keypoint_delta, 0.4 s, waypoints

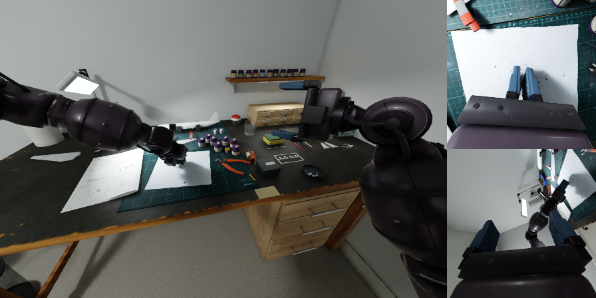R 140 107 343, -70 12 70, -7 97 -24, 94. L -180 361 504, 9 82 57, 99 -1 -14, 9. Camera 387, 0 52 85, 100 0 0

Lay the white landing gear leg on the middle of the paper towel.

R500500500500500500500500500 L500500500515500498485500502
